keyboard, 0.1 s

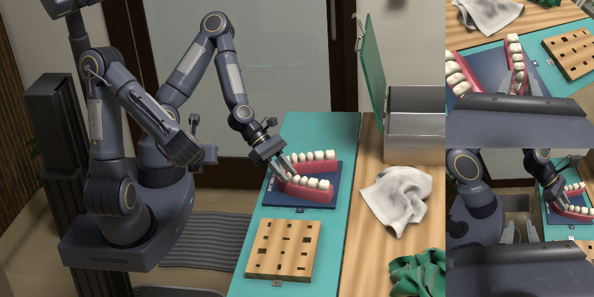R -172 977 1539, 12 64 76, 99 0 -16, 24. L 54 1129 1647, 55 64 -54, -68 -4 -73, 31. Base. Camera 1195, -6 52 85, 99 12 0

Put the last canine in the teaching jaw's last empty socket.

L> r11 w1 q1
